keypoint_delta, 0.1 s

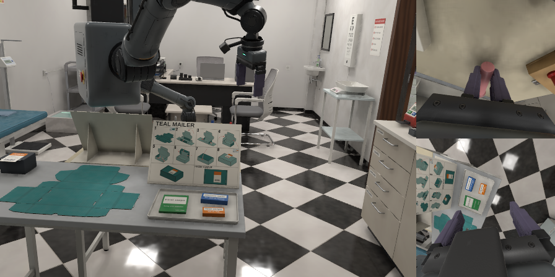R 137 164 1153, 3 97 23, 44 19 -88, 94. L -51 649 1880, 20 91 -36, 89 -2 45, 22. Base. Camera 681, 1 28 96, 100 -4 0

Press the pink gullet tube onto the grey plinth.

R500500500 L489472506496498496535502520
